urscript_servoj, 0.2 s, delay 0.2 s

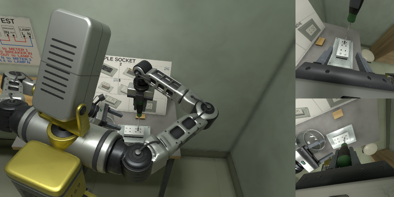R joints 92 33 -81 108 -84 100 -117, 399 -98 201, -1 -1 -100, 21 -98 1, 29. L joints 69 49 -101 126 -150 19 37, 365 -11 99, 30 -83 -47, -94 -34 0, 72. Torso joints 394. Base. Camera -283 -329 925, 71 21 -68, 35 -93 8
servoj([1.6120, 0.5719, -1.4134, 1.8799, -1.4730, 1.7417, -2.0339]) # right
rq_move(188) # right
servoj([1.2040, 0.8613, -1.7599, 2.2071, -2.6233, 0.3304, 0.6388]) # left
rq_move(88) # left
set_torso([0.394])
set_base([0.000, 0.000, 0.0000])

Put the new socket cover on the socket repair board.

servoj([1.6023, 0.5769, -1.4288, 1.8848, -1.4809, 1.7215, -1.4944]) # right
rq_move(255) # right
servoj([1.2047, 0.8609, -1.7606, 2.2060, -2.6222, 0.3296, 0.6385]) # left
set_base([0.000, 0.000, -0.0004])
